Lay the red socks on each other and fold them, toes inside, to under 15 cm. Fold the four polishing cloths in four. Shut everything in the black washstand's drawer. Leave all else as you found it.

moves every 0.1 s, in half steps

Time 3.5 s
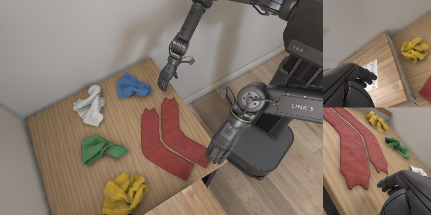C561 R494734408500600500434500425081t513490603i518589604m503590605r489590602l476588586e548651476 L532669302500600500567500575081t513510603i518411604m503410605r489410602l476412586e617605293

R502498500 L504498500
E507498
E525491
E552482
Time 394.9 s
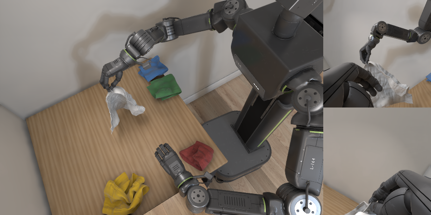C561 R443665358467586461419453465000t512540602i518546605m504547604r489543602l477544592e494680445 L491699308464568564540573445030t513482605i517440605m503439605r489439602l477437592e588687263

R565442484490492504500e486448523 L519522484510508506500
R548458489492494503500e490458520 L515516489
R530476495m500491496
R513490499
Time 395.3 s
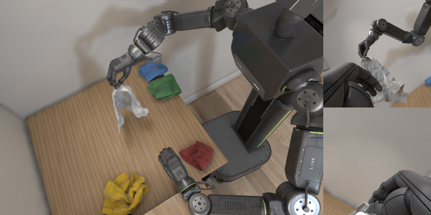C561 R451658356467583456421450465000t512540602i518546605m503547604r489543602l477544592e492673448 L493702306464564568536576447030t513482605i517440605m503439605r489439602l477437592e589690265

R504496500498498499500 L502500501501500503500
Rr500499500l500499500
hold
L502498501500500500500
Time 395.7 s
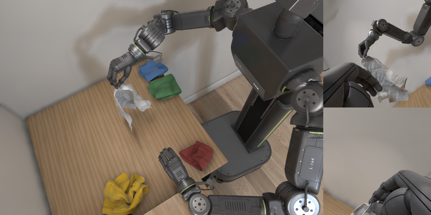C561 R451658356467583455421450464000t512540602i518546605m502547604r489542602l477544592e492673448 L493702306464563568536577447030t513482605i517440605m503439605r489439602l477437592e589690265

hold
hold
hold
hold
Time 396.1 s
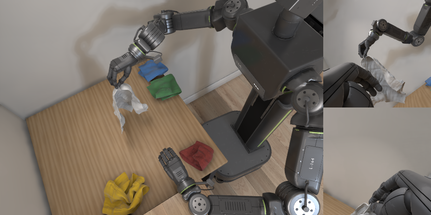C561 R451658356468583455421450464000t512540602i518546605m502547604r489542602l477543592e492673448 L493702305464564568536577447030t513482605i517440605m503439605r489439602l477437592e589690265

hold
hold
hold
hold
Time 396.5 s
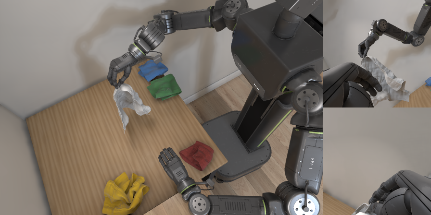C561 R451658356468583455421450464000t512540602i518546605m502547604r489542602l477543592e492673448 L493702305464564568536577447030t513482605i517440605m503439605r489439602l477437592e589690265

hold
hold
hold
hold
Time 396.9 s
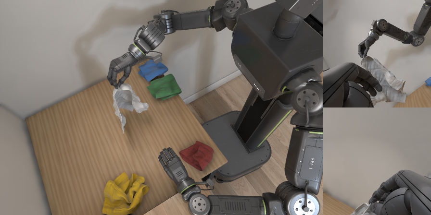C561 R451658356468583455421450464000t512540602i518546605m502547604r489542602l477543592e492673448 L493702305464564568536577447030t513482605i517440605m503439605r489439602l477437592e589690265

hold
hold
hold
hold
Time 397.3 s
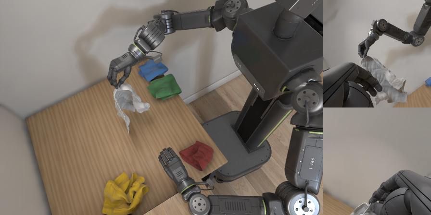C561 R451658356468583455421450464000t512540602i518546605m502547604r489542602l477543592e492673448 L493702305464564568536577447030t513482605i517440605m503439605r489439602l477437592e589690265

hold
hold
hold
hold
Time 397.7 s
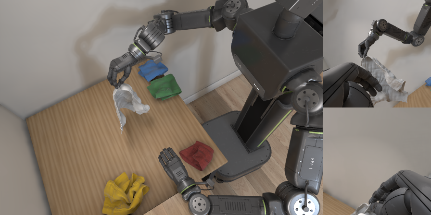C561 R451658356468583455421450464000t512540602i518546605m502547604r489542602l477543592e492673448 L493702305464564568536577447030t513482605i517440605m503439605r489439602l477437592e589690265

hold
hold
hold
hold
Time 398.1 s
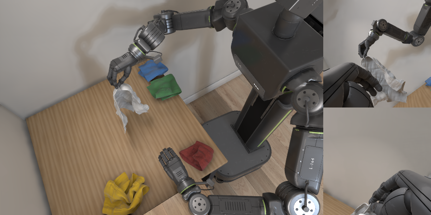C561 R451658356468583455421450464000t512540602i518546605m502547604r489542602l477543592e492673448 L493702305464564568536577447030t513482605i517440605m503439605r489439602l477437592e589690265

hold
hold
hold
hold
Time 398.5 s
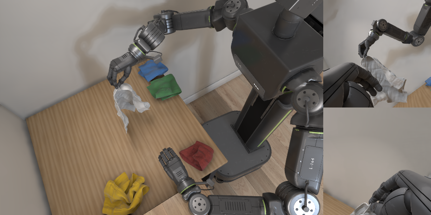C561 R451658356468583455421450464000t512540602i518546605m502547604r489542602l477543592e492673448 L493702305464564568536577447030t513482605i517440605m503439605r489439602l477437592e589690265

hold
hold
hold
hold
